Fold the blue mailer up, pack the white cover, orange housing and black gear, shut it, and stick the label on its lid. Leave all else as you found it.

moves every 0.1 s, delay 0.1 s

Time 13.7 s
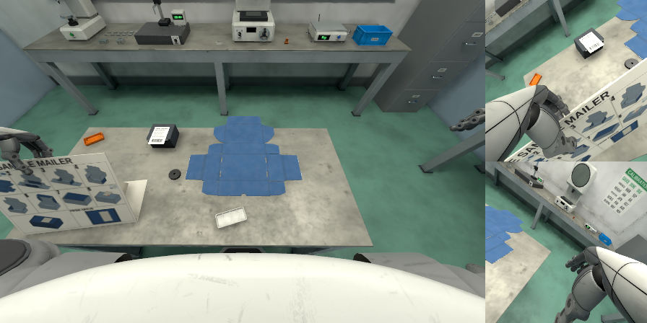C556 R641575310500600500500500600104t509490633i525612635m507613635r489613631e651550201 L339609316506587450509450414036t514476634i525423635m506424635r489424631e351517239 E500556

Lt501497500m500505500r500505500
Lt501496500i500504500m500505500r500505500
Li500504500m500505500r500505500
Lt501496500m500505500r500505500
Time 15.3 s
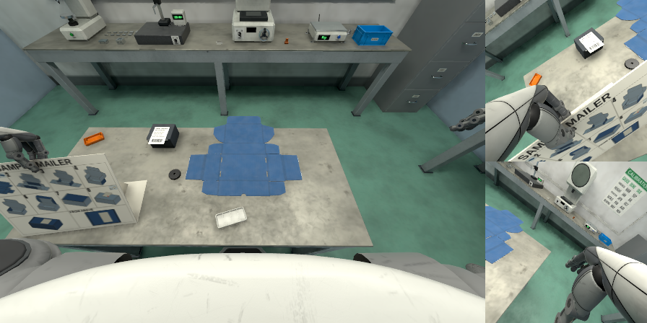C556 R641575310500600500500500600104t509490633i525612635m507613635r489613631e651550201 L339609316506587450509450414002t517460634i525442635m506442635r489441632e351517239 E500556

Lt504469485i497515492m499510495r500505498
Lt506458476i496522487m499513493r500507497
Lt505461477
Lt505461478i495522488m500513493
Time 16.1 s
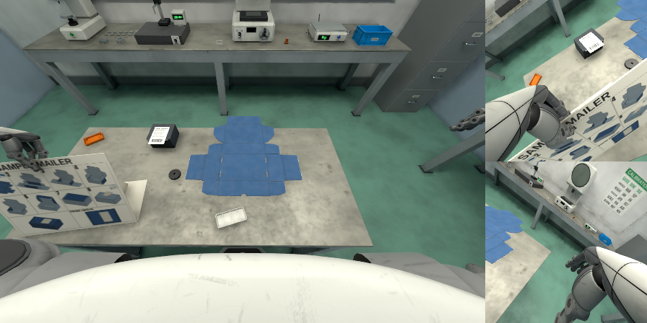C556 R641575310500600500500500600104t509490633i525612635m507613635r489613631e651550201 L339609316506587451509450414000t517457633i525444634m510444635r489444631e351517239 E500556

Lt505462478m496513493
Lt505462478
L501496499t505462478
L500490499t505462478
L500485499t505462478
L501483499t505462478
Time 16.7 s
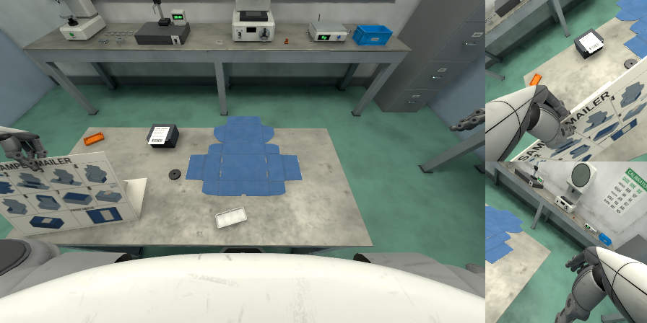C556 R641575309500600500500500600104t509490633i525612635m507613635r489613631e651550200 L339608316506587451509450414000t517457633i525444634m508444635r489444631e351517239 E500556

L501486499t505461478
Lt505461478
Lt505461478
Lt505461478
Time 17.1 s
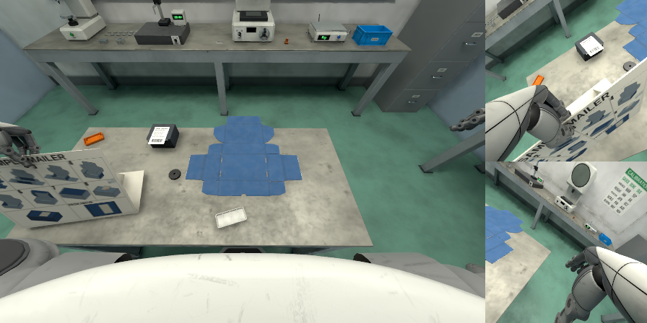C556 R641575310500600500500500600104t509490633i525612635m507613635r489613631e651550201 L339603316506587451509451414000t517457633i525444634m508444634r489445630e351515238 E500556

Lt505461478i495521489
L498495499499497500500t505461478
L492490497499492500500t505461478i495521489
L488490496500488500500t505461477m497514492
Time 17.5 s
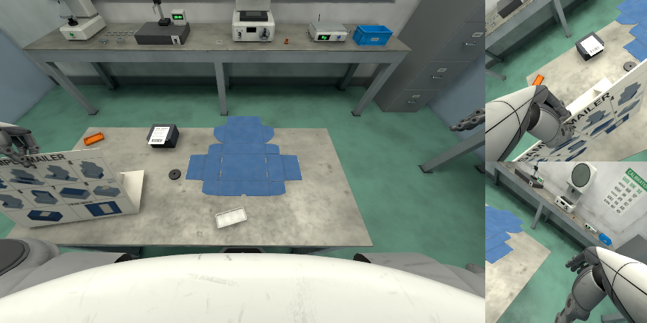C556 R641575310500600500500500600104t509490633i525612635m507613635r489613631e651550200 L338602316507587450511450414000t517457633i526444634m508444635r489445630e351515238 E500556

L486494496500485500500t505461477
L484498496500485501500t505461477
L484499496500485501500t505461477
L485498496500485500500t505461477
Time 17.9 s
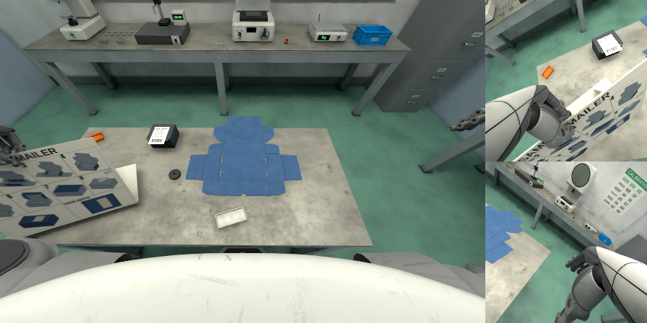C556 R641575310500600500500500600104t509490633i525612635m507613635r489613631e651550201 L333600315517587453528450418000t517457633i525444634m509444634r489445630e352515237 E500556

L485498495500485500500t505461477
L485499495500485500500t505461477
L485499495499484500500t505461477
L485498496499485500500t505461477
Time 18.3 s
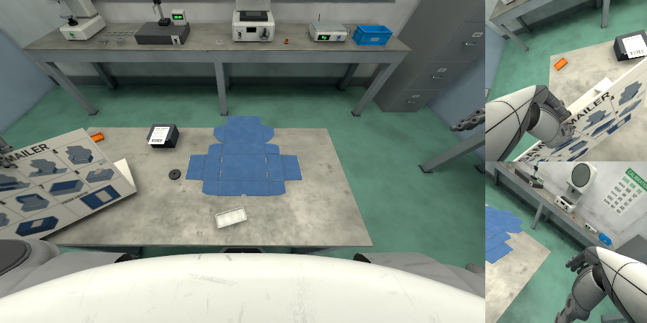C556 R641575310500600500500500600104t509490633i525612635m507613635r489613631e651550200 L326600313527587458546450427000t517457633i525444634m509444634r489445630e352514237 E500556

L485498496500485501500t505461477m496515491
L485498495500485501500t505461477
L485498494500485500500t505461478
L485498495500485500500t505461477m498513492
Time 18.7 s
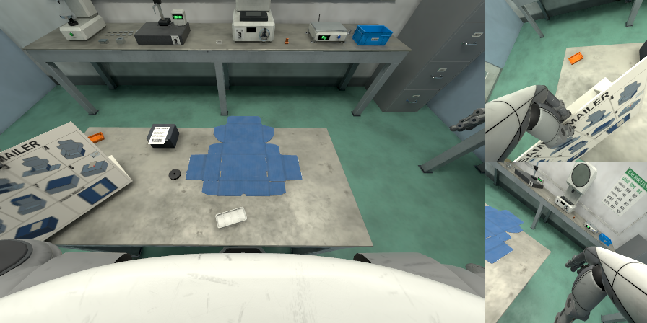C556 R641575310500600500500500600104t509490633i525612635m507613635r489613631e651550200 L320600312536587465562450440000t517457633i525444634m507444634r489445630e352515237 E500556

L486498495500485500500t505461477m499513493
L486498495500485500500t505461477
L486498495500485501500t505461477i495520489m496515491
L486498495500485501500t505461477
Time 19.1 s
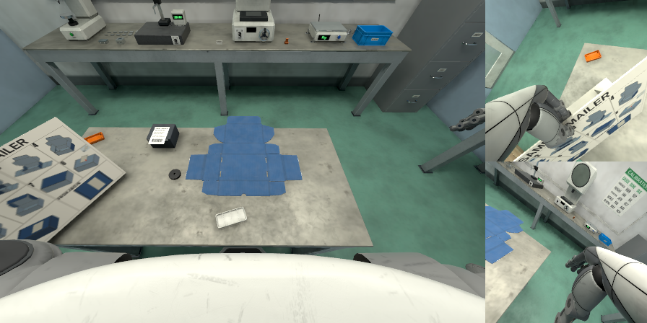C556 R641575310500600500500500600104t509490633i525612635m507613635r489613631e651550200 L314600311543586473573450453000t517457633i525444634m509444634r489445630e351516237 E500556

L485498495499485500500t505461477m498514492
L486499495499484500500t505461477m500512493
L486499495500484500500t505461477i495521489m501511495
L486498495500485500500t505461477m502510495
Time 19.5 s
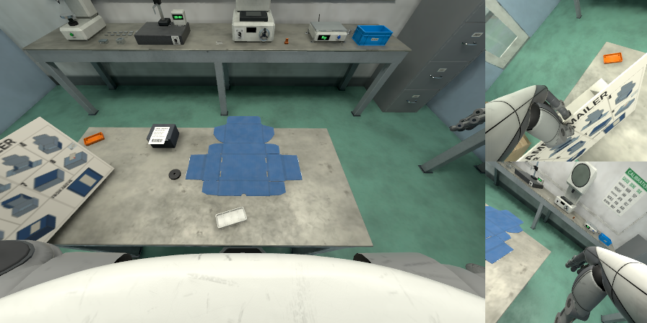C556 R641575310500600500500500600104t509490633i525612635m507613635r489613631e651550201 L307600310548586485583450474000t517457633i525443635m504445634r489446630e351517239 E500556

L486498495500485500500t505461478m498513493
L486498494500485501500t504461478m500512493
L486498494500485501500t504461478m499513493
L487499495500485500500t504461477
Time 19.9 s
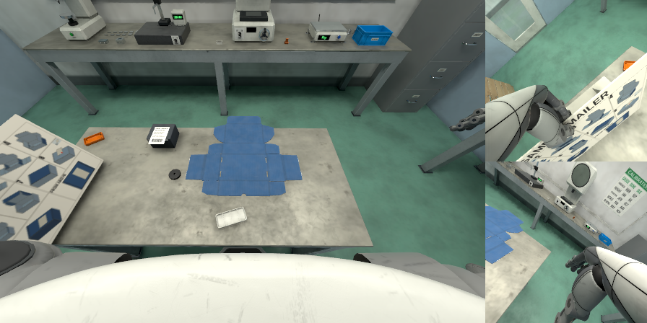C556 R641575310500600500500500600104t509490633i525612635m507613635r489613631e651550200 L302600308550586495586450491000t517457633i525443635m507444634r489445630e351518240 E500556

L487501495500485500500t504461477m501511494
L490504496500489500500t504461477m503510495
L495508497500494500500t504461478
L498510498t504461478m501511494
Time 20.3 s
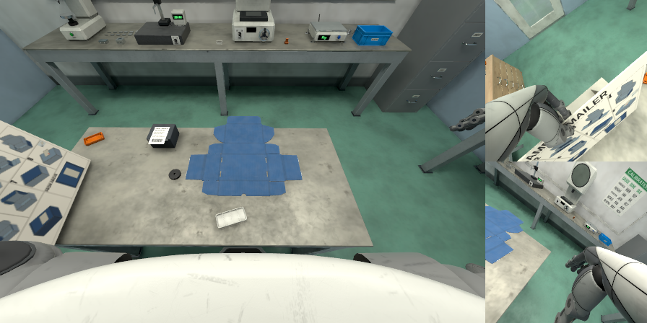C556 R641575310500600500500500600104t509490633i525612635m507613635r489613631e651550201 L295602307550587507586450512000t517457633i525443635m504445634r489446630e350520241 E500556

L497510498t504461478m501512493
L494508498t504461478
L491506498t504461478m499513493
L490505497t504461478m496514492
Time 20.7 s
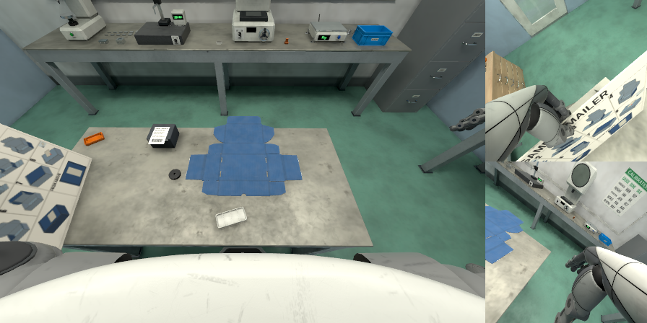C556 R641575310500600500500500600104t509490633i525612635m507613635r489613631e651550201 L293607307549587508586450513000t517457633i526444634m510444634r489445630e349523243 E500556

L490505497t504461478
L492503497t504461478m503511494
L497501498t503461478
Lt503461478m501512493
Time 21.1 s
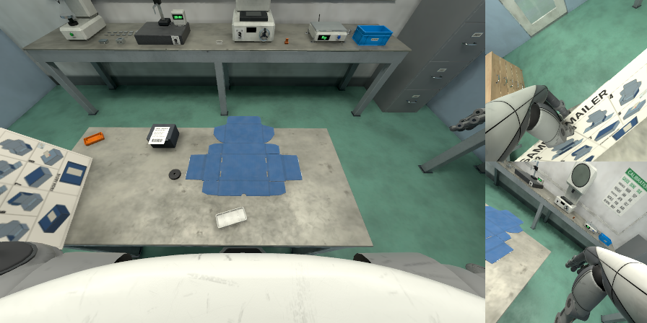C556 R641575310500600500500500600104t509490633i525612635m507613635r489613631e651550201 L289609306550586508585450513000t517457633i526444634m505445634r489445630e348527246 E500556

Lt503461478m498513493
Lt503461478m497513492
Lt501479491i497511495m498507496r500502499
Lt500499500i500500501m501501500r500501500
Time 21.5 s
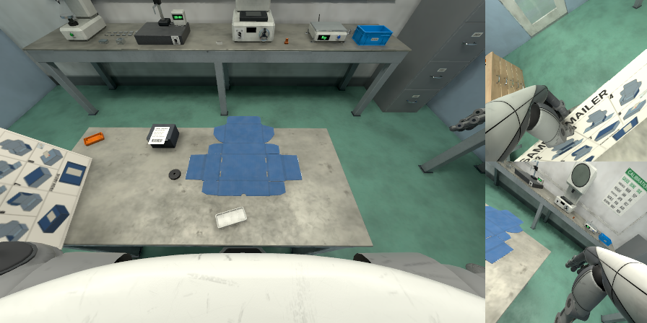C556 R641575310500600500500500600104t509490633i525612635m507613635r489613631e651550201 L288609306549587508586450513000t517457633i526444634m506444634r489445630e348527246 E500556

Lt500501500i500499500m501499500r500499500
Lr500499500
Lt500500499i500499499m501499499r500498500
Li500499500m501499500r500498500
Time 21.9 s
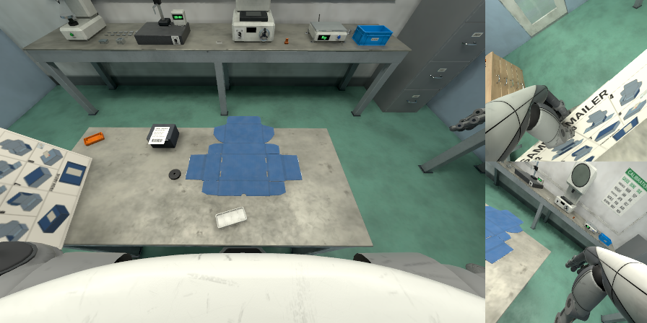C556 R641575310500600500500500600104t509490633i525612635m507613635r489613631e651550201 L288609306549587508586450513001t517460634i526442635m508443635r489444630e348527246 E500556

Lt500503499i500495500m501494500r500494500
Lt499508500i500491500m500489500r500490501
Lt498513501i500488501m499487501r500487501
Lt498512501i500487501m498487501r500488501
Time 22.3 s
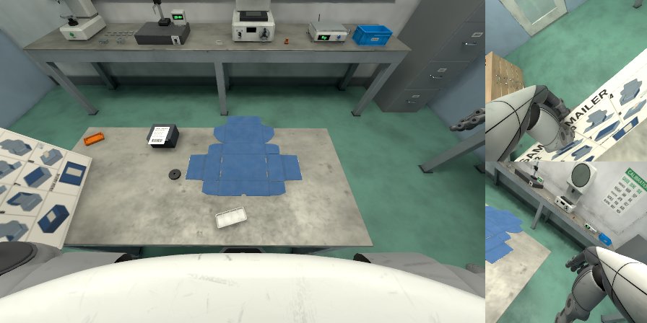C556 R641575310500600500500500600104t509490633i525612635m507613635r489613631e651550201 L288609306549587508586450513009t517463633i526438635m509438634r489438630e348527246 E500556

Lt498511501i499488501m499489501r500488500
Lt498510500i499488500m499489500r500488500
Lt499509500i500491500m499491500r500489500
Lt499505500i500494500
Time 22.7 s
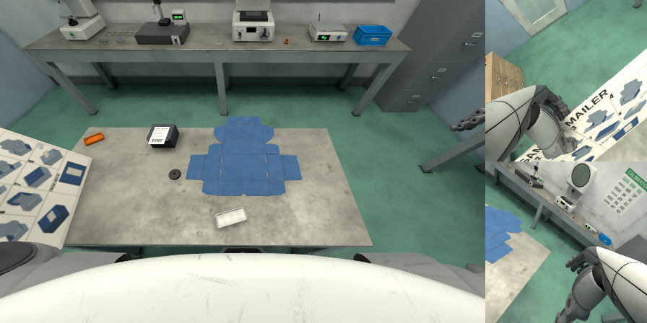C556 R641575310500600500500500600104t509490633i525612635m507613635r489613631e651550201 L288609306549587508586450513042t514479634i525420636m507420635r489420631e348527246 E500556

Lm500497500
hold
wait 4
L497492499
L491481498
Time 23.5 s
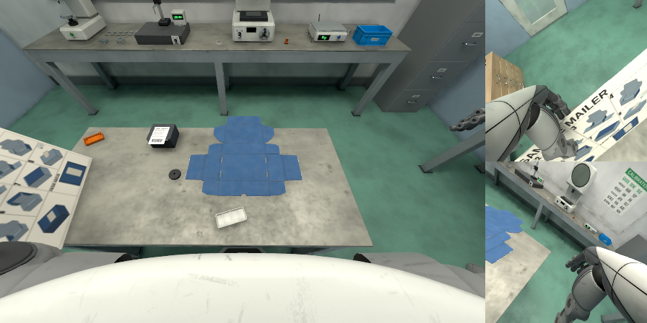C556 R641575310500600500500500600104t509490633i525612635m507613635r489613631e651550201 L288609306549587508586450513050t513482634i525416636m507416635r489416631e348527246 E500556

L486473497
L485471496
L485471496e501502511
L485471497e501503516
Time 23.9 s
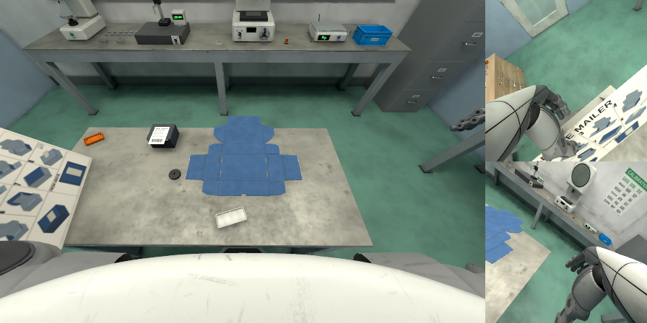C556 R641575310500600500500500600104t509490633i525612635m507613635r489613631e651550201 L284601305549587508586450513050t513482634i525416636m507416635r489416631e348528248 E500556

L489477498
L495489498
hold
hold
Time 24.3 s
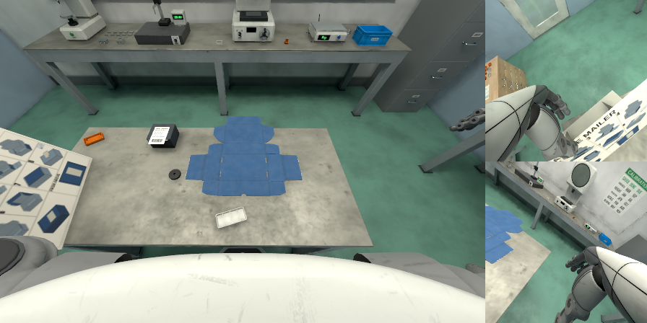C556 R641575310500600500500500600104t509490633i525612635m507613635r489613631e651550200 L278591304549587508586450513050t513482634i525416636m507416635r489416631e349529253 E500556

hold
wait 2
L502499499
hold
hold
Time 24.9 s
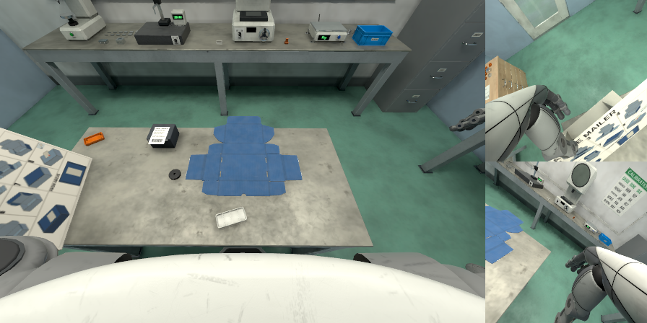C556 R641575310500600500500500600104t509490633i525612635m507613635r489613631e651550200 L278591304549587508586450513050t513482634i525416636m507416635r489416631e349529252 E500556

hold
Lt500501500i500499500m500501500
Lt499507501i498492501m499510497r500506498
Lt497516501i495482501m499528478r499525487
Lt496523500i494479500m500535457r499537465
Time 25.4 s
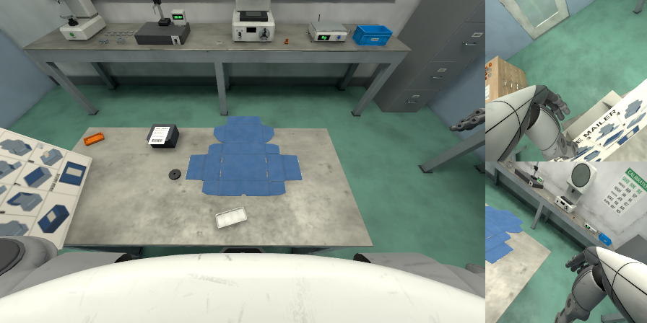C556 R641575310500600500500500600104t509490633i525612635m507613635r489613631e651550200 L278591304549587508586450513052t513484634i525414636m506419635r489417631e349528252 E500556

Lt497521498i494481497m500523457r500532450
Lm500509472r501516459
Lm501502489
Lm501501493r501501493
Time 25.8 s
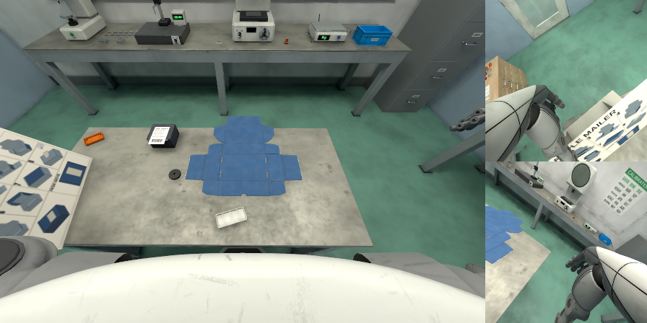C556 R641575310500600500500500600104t509490633i525612635m507613635r489613631e651550201 L278591304549587508586450513072t509509633i517389634m506453586r489457578e349528252 E500556

Li499499500m501500495r501500495
hold
Ri499500500m500493500r500498500 Lr500499497
Ri496500500m499472494r499479500
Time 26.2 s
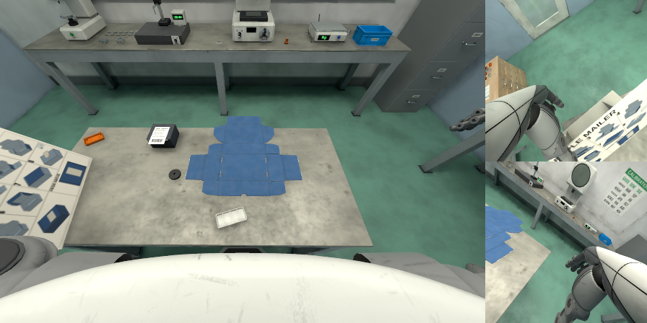C556 R641575310500600500500500600104t509490633i525612635m507613635r489613631e651550200 L278591304549587508586450513074t509510633i516387634m507453581r490457572e349528252 E500556

Ri493500500m499446474r499445485
Ri493500499m500445451r500437458
Rm501466457r501455444
Rm501489476r502484457
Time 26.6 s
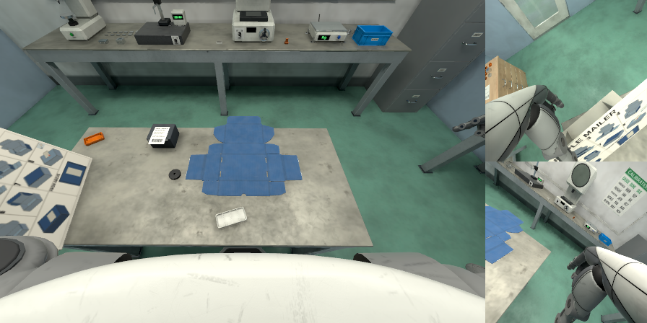C556 R641575310500600500500500600078t509490633i519610635m505559610r488559616e651550200 L278591304549587508586450513074t509510633i516388634m507453581r489456571e349528252 E500556

Rm501497492
Rm500499494r501500494
Rr500500498
R497505501501499500500t501505501i499500500 L506498500501503501500t501495501i500507502
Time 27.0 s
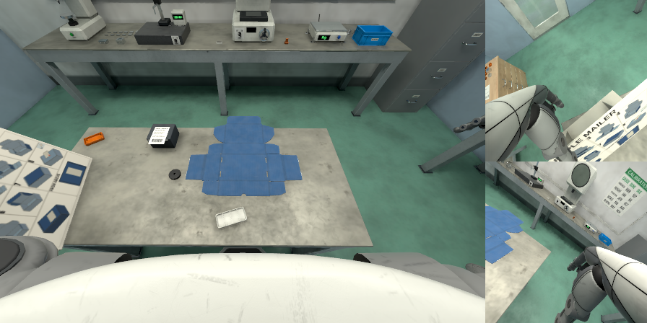C556 R641575310500600500500500600071t509490633i517608636m507547582r490543572e651550200 L278591304549587508586450513074t509510633i516388634m507453581r489456571e349528252 E500556

R490516505502496500500t501508501i499496500e501519506 L518496503502510502500t501492501i500511502
R486524508503494500500t502511501i500493500 L528495505504516502500t502489501i500513501
R484527509504494499500t502511500i500491500 L532494505504518502500t502490500i500511500
R483528509504494499500t501509500i500491499 L532494505504518503500t502491500i500508498
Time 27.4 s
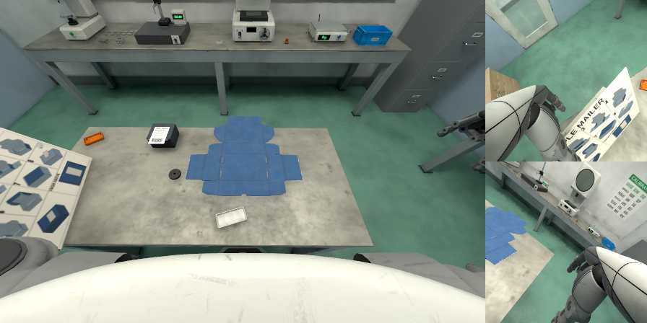C556 R636582313500600503494497600058t510500634i516601636m506547580r489543572e652555202 L286590306548588503588452497057t510500634i516401636m507453581r489456571e349522245 E500556

R482528509504493500500t502509496i500490495 L531496506504518503500t502491496i500509494
R482527510504493500500t502509493i500490493 L532497507505519502500t502490493i500509491
R482527510504493499500t502510490i500491490 L533498507505519502500t502490490i500510490
R483527509504494499500t502510491i500494493 L534498508504518502500t502490491i500504495
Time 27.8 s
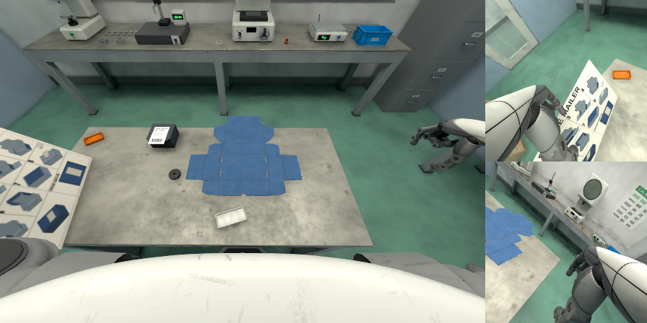C556 R628594318501600508484493598039t513513629i516588630m506547580r489543572e652558204 L300589309543590495585457470038t513487629i516413628m507453581r489456571e352514235 E500556

R483527509504494500500t501504495i500496495 L535500509504518502500t501496496i500504497
R482527510504493500500t500502498i500497498 L537502510505518502500t500498498
R482526510504492500500 L539504512505518502500t500500499
R481525511503491500500 L541505513504518502500t500499499
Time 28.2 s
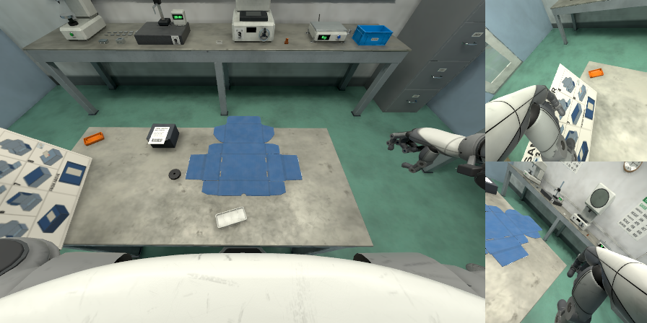C556 R620606323501599513474488596030t514519623i516582624m506547580r489543572e652562207 L315590313537592489576463446030t514481623i516418624m507453581r489456571e355509229 E500556

R479523512503490500500 L542506514504518502500t500500501i501502499
R478521512502489501500t500504501i501494499m500500499r500500499 L542507515504519502500t500493501i501509498m500500498r500500498
R478518512501488501500t500500499i500499500m501500500 L542508515504519502500t500499500i500500499m500500499r500501500
R479515512501488501500t500501500i500498500m501500500 L542508514505518502500i499498501r500500501
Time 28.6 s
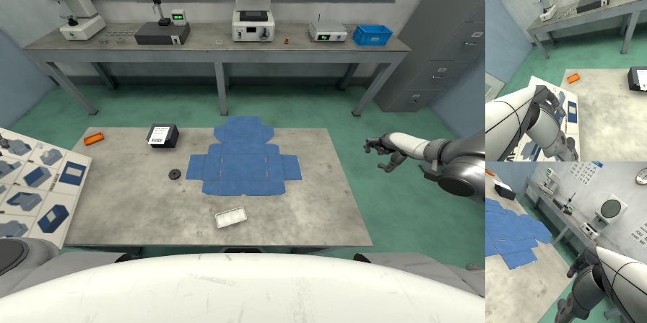C556 R611616328499599515460486590026t515520623i517578623m507547580r489543571e653565215 L332593320529594485559469425024t515478623i517424623m507453580r489456570e356507228 E500556

R479512511500488501500t500500499i500503500m500500501 L543508514505518502500t500502499i499495501m500500501r500500501
R480510511500488501500i500502500m499500500 L543508514504518502500
R481508511500488501500 L542508514504518502500
R482507511499488501500 L542508514504518502500
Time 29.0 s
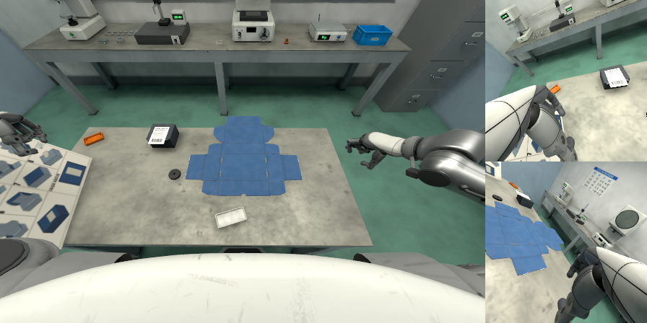C556 R603621333496599514446486583027t515521622i517580623m507547580r489543571e655564226 L348596325522596483540475412027t515479622i517419624m507453580r489457571e355508229 E500556

R481507510499487501500 L542508514505518502500
R481507510499488501500 L541508513505518502500
R481507511499488501500 L540509512504518501500
R481507511499488501500 L538509510504518501500
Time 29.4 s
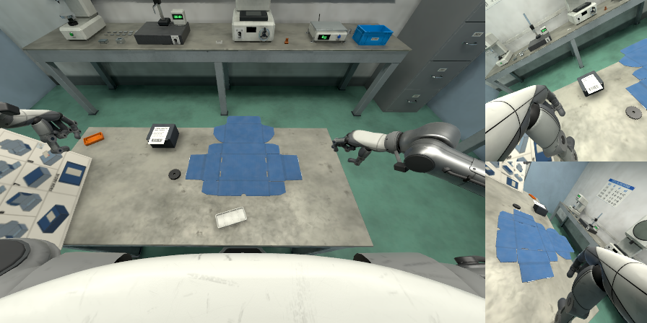C556 R594625337493599512432486572027t515521622i517581623m506547580r489543571e655564237 L366600331514598484516482403027t515480622i517419623m507453580r489457571e353511233 E500556

R481507511499488501500 L535511510505518500500
R481507510499488501500 L533512508505519499500
R481507510499488501500 L531512507504518499500
R480507511499488501500 L530512506504518498500
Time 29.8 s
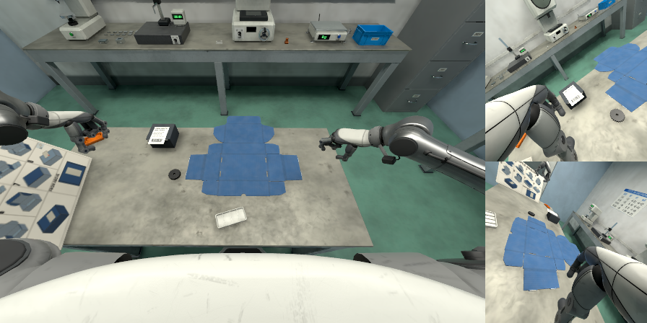C557 R585629343490599508419487557027t515521622i517581623m506547580r489543571e653571249 L383606337508599488485489402027t515480622i517419623m507453580r489457571e351517239 E500556

R480507511499488501500 L529513506504518498500
R481507510499488501500 L528513506504518498500
R482509510499488500500 L528513506504518497500
R484512509499488500500 L528513505504518497500e499515522
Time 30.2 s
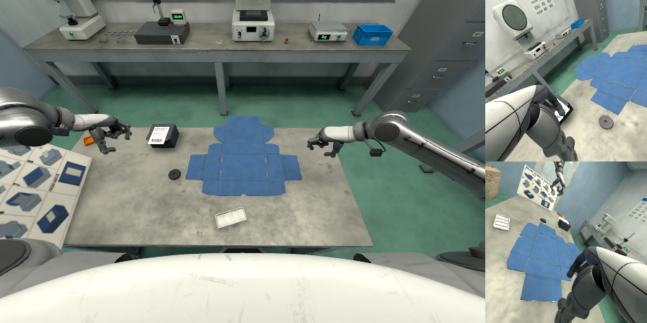C557 R576633348487599504410487541027t515521622i517581623m506547580r489543571e649579260 L395612340508599491459495409027t515480622i517419623m507453580r489457571e349524246 E500556

R485514508500488500500 L528513505504518498500e500517524
R487517506500488500500 L528513506504518498500e500518523
R490522504500488500500 L527514505503518498500
R493526503501489499500 L527513505503518498500
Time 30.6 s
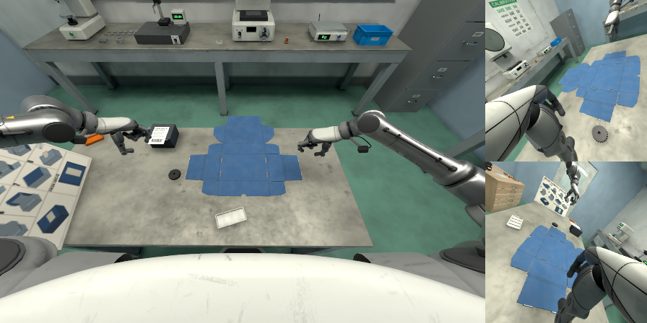C557 R570640351487599501404487524027t515521622i517581623m506547580r489543571e643586270 L407618343509599494435501424027t515480622i517419623m507453580r489457571e348531255 E500556

R496530501501489498500 L528513505504518498500
R499533499501489498500 L528512506504518498500
R499533499502489499500 L527513505504518498500
R499527499501491499500 L527513506504518498500
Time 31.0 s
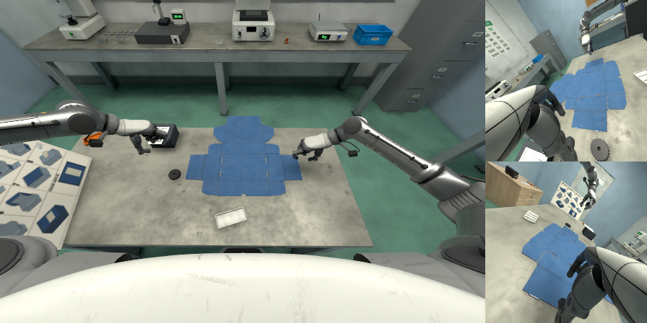C557 R568652351489599500401489509027t515521622i517581623m506547580r489543571e637593275 L418623345510599497419506442027t515480622i517419623m507453580r489457571e350540265 E500556

R500513499 L527515505503518498500
L526519505503518498500
L524523506504518499500
L520531506504518500500
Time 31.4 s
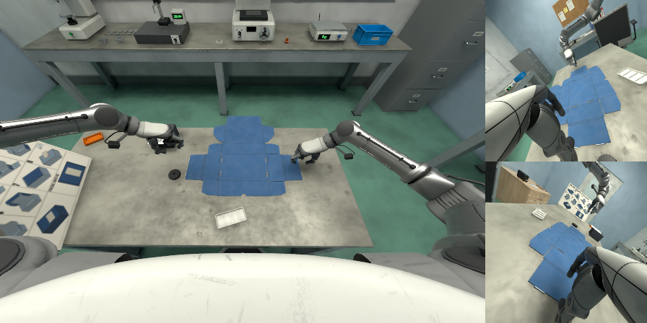C557 R568659351489599500401489501027t515521622i517581623m506547580r489543571e634596277 L431632348513599499405512470027t515480622i517419623m507453580r489457571e353551276 E500556

L514540506503517500500
L509547505502515501500e519536523
L504551504502513502500e520535520
L501542503502510502500e517528515
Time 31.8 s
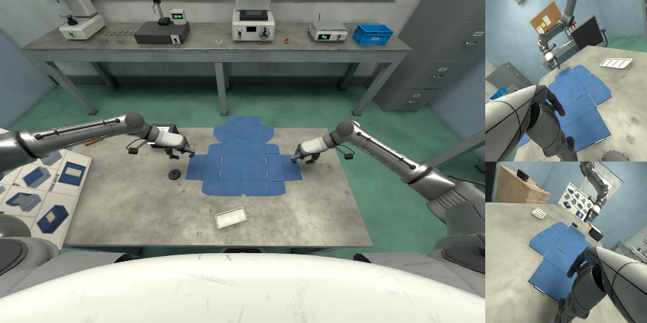C557 R568659351489599500401489501027t515521622i517581623m506547580r489543571e634596277 L436651351512599500401512494027t515479622i517419623m507453580r489457571e360566286 E500556

L500521500501505501500
hold
hold
hold
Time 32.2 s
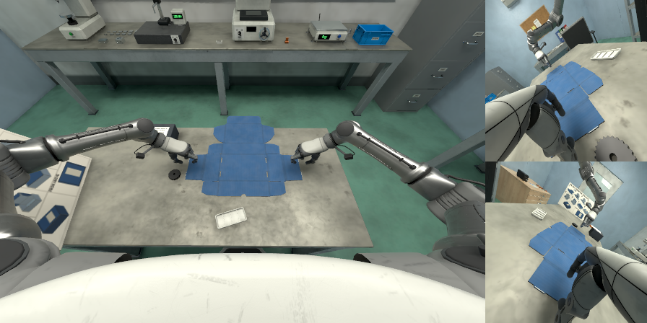C557 R568659351489599500401489501027t515521622i517581623m506547580r489543571e634596276 L436659352511599500401511501027t515479622i517419623m507453580r489457571e364573289 E500556

hold
L500499500
L499499500
L499499500
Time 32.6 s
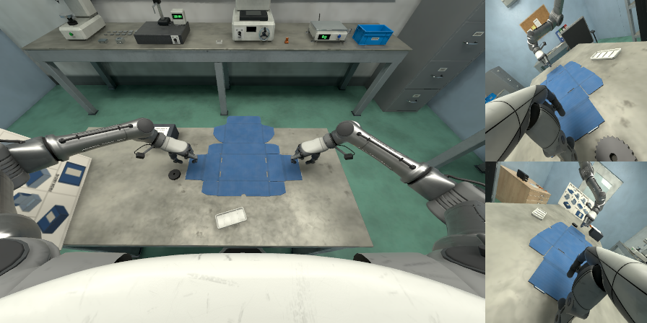C557 R568659351489599500401489501027t515521622i517581623m506547580r489543571e634596277 L436659352511599500401511501027t515479622i517419623m507453580r489457571e364573289 E500556

hold
hold
R497512501501500500500 L503512501
R495523503 L505524502
R495523502 L504524501500499501500
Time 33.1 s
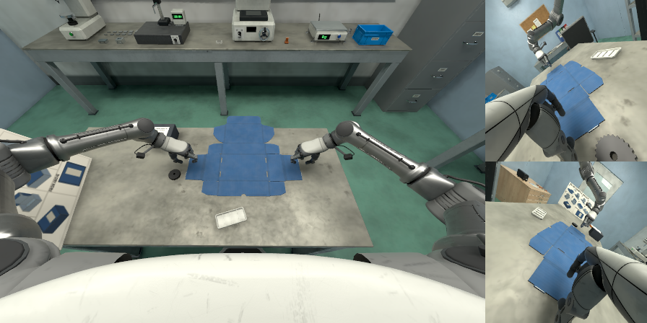C557 R568661352489599500401489501027t515521622i517581623m506547580r489543571e633597277 L436661353511599500401511501027t515479622i517419623m507453580r489457571e365575290 E500556

R496515501 L503516500
R494507499 L506507499
R491501498 L509501498
R489501499 L511501498
